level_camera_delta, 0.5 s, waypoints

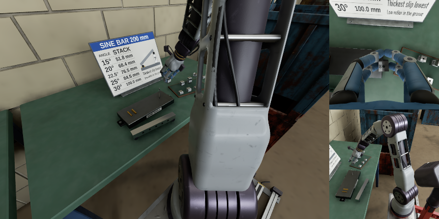R 10 340 657, -38 85 36, 68 -1 74, 0, tips 18 -6 146, 18 7 146, -18 17 147, -18 -19 147. Camera 480, 0 67 75, 100 0 0

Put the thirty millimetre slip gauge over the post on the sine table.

R466493441499511500500t500502499i500497498m500494498r500506498
